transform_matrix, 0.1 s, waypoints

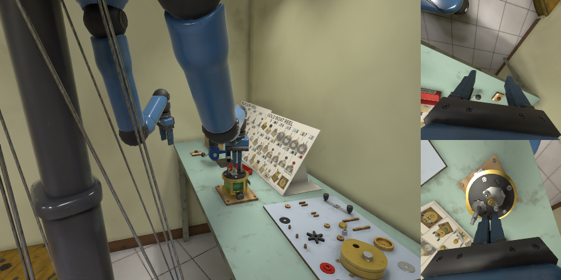R 506 121 113, 0 0 -100, -71 70 0, 8. L 389 504 163, 11 10 -99, 2 99 10, 64. Base. Camera -166 -581 527, 58 76 -30, 79 -61 -3
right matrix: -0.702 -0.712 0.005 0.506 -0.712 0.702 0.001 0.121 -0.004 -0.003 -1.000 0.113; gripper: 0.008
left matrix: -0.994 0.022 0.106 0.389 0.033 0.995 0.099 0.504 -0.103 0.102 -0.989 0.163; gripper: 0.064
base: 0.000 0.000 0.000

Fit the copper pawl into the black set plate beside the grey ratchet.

right matrix: -0.702 -0.712 0.004 0.506 -0.712 0.702 0.000 0.121 -0.003 -0.003 -1.000 0.112; gripper: 0.014
left matrix: -0.994 0.022 0.103 0.390 0.033 0.995 0.099 0.504 -0.100 0.102 -0.990 0.162
